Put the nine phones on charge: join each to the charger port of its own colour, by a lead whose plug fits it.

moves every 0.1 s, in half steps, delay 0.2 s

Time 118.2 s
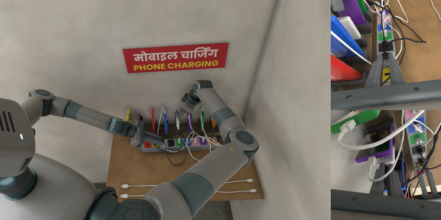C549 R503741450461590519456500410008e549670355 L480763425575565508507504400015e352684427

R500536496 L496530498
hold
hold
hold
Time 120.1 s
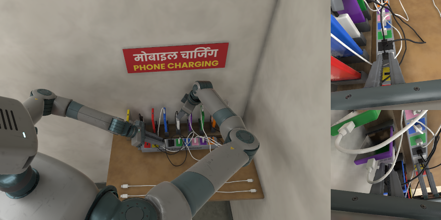C549 R503743450462590519456500410008e549669355 L480764425574567508507504400015e353684428

L498500498
R502494496 L496492498
R507484486 L490480496
R513468469500500496500 L480458493500500504500
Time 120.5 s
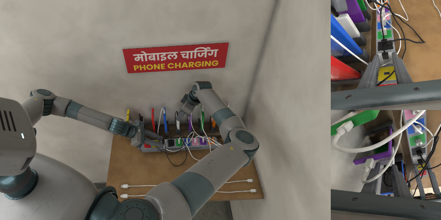C549 R503743450462591519456500410028e549669355 L480764425574567508507504400032e353684428

R520454447500498490500 L468436489500500510500e493428528
R527448429501496480500 L461424480499500522500
R534452415501492468500 L453426472498500534500
R540464408500490460500 L452438462498500544500
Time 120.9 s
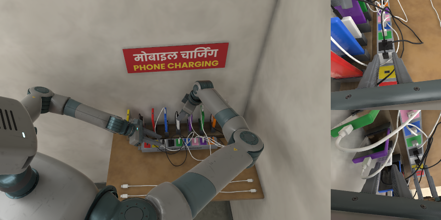C549 R505738445465592519456502410028e555665349 L477758424572569508507504400032e351675431

R544476406498490456500 L450450454498500548500
R552488408496490454500e529456471 L448462446498500550500
R556496410496490454500 L447472442496500552500
R562504411494488454500 L447480434496500552500
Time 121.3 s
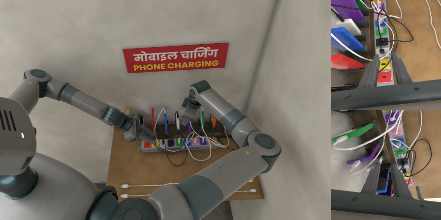C549 R512732430485597518462511408028e562658342 L469748418555583507506505400032e359656437

R568510411494488454500 L447488430496500552500e602426501
R576518413492488454500 L447496424498502552500
R582524418492490454500 L448504420498502552500
R588530420490490454500 L448510418496500552500
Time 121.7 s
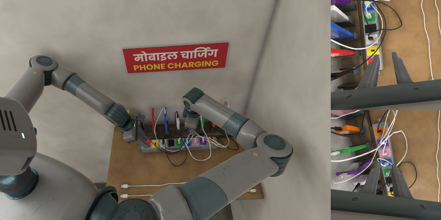C549 R522733416510598516472518406028e566653337 L461744408530595505505504400032e374644437

R592536422490490454500e509504480 L448518416496500552500
R596542422488490453500e507508482 L448524416496500550500
R600546424488490453500e505514484 L450528418496500550500
R603550427486492453500 L450534420498500550500
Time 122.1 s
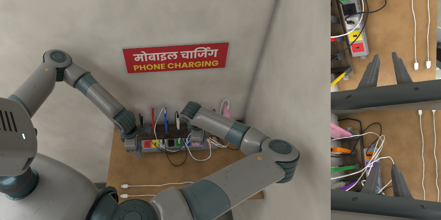C549 R537739403534593513482519404028e569654333 L453746395501600503504503400032e391641434

R603556431486492453500 L451538424496500550500
R605560431484492453500 L455544428496500550500
R605564433484492453500 L457548436496500548500
R605566435482494455500e490542500 L461554442496500548500
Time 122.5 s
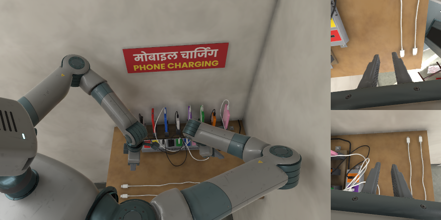C549 R555748392557582508492516402028e569658329 L446752382474596502503502400032e408647428

R601570436482494455500 L464556452496500546500
R593568442484496459500 L470558463496500544500e553598444
R580564450486496463500 L475554475498500540500e536600448
R560552461487498471500 L481546483499500532500e522588457
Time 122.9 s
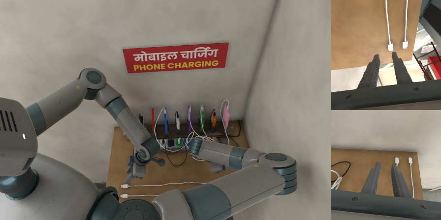C549 R572759381575566503498507400028e568665329 L440761373449586499503501400032e420660419

R541536472491498480500 L486532491499500522500e514566467
R523520481495498488500 L492520496499500512500e503542480
hold
hold
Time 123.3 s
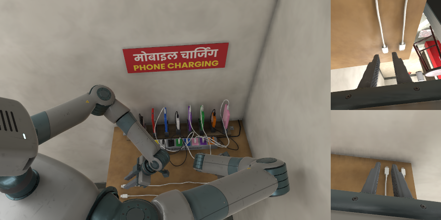C549 R583768375585553501501500400028e565672330 L437769370434575498503500400032e423673413

hold
hold
hold
hold
R496496500 L496498500
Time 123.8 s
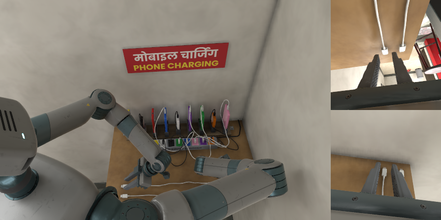C549 R584769374585552501501500400028e565672330 L437769370433574498503500400032e423674412

L496500502
hold
L496500500
R498498500
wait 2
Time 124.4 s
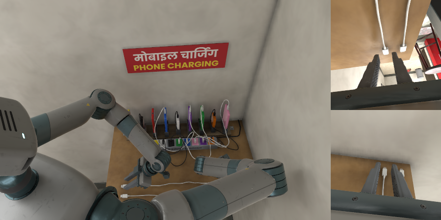C549 R583769375585552501501500400028e565672330 L437769371433574498503500400032e423674413

R502508500500498498491 L494510500500500500491
R506520500500494498500 L490520500
R506526498 L488526499
R504524498 L490524498500502500500
R500514498 L494516500
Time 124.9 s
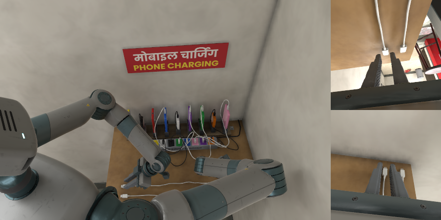C549 R584771375586551502503500400019e564674330 L436771371433574498503500400023e422675412

R500508500 L496510500
R498502500
hold
L498500498
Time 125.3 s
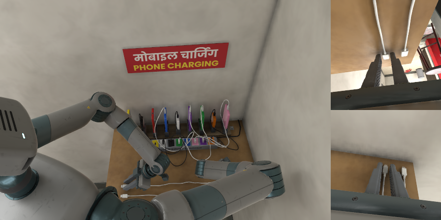C549 R585774375586551503503500400019e564675330 L435774371433574498502500400023e422677411

R498500500500500500481 L498500498500500500477
hold
hold
hold
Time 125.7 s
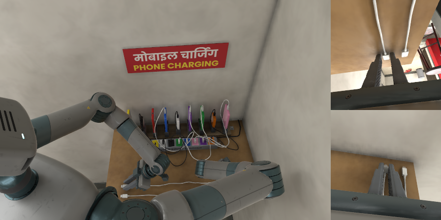C549 R585774375586551503503500400012e563675330 L435774371433574498502500400015e422677411

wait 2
R494488500500500496500 L500490498500500504500
R490474502500500494500 L504476498500500506500
R473448513500500500500 L514456501500500500500
R453424524502500510500 L526440501502500490500
R430412539501500520500e518436511 L538434502503500478500
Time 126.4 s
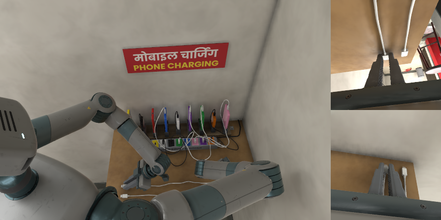C549 R584772375587549503504500400011e564675331 L436773371431573498502500400015e423676411

R414410546503498528500e515434513 L546438502503500470500
R405414554503498532500e509436520 L550448504503500468500
R399420556503500532500 L550456506503500468500
R395424557503500530500 L550462508503500470500
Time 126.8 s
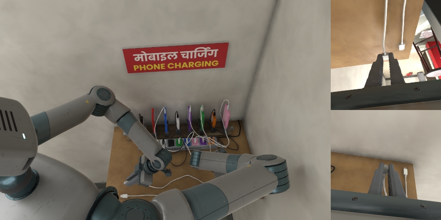C549 R573759381581559504504501400011e566664332 L442763371440580500502501400015e422666416

R391428557501500528500 L548464508501500470500e485458521
R389432557501498528500 L544468510501500472500e485460519
R385434557501498528500 L542472512501500472500
R383436557503498528500 L539476514503500472500
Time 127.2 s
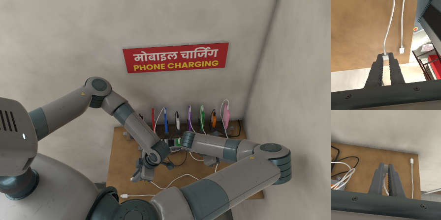C549 R557747391569572505504503400011e565657338 L451757373455589501502503400015e420659419

R383438557503500528500 L537478516503500472500
R381442557503500528500 L535478518503500472500
R379444557501500528500e463480556 L533480520503500472500
R377446557501500528500e459476560 L529482523503500472500
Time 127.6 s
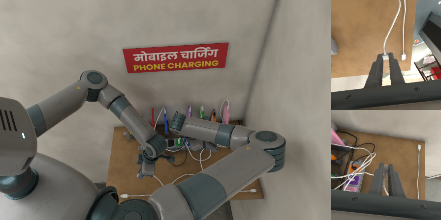C549 R538737400557582507504505400011e561653345 L458753375469595503503504400015e417655422

R375448558503500528500 L529486523501500470500
R373452556503500528500 L525488529501500470500
R373454556503498530500 L525490531501500470500
R371458556503498530500 L520490535503500468500
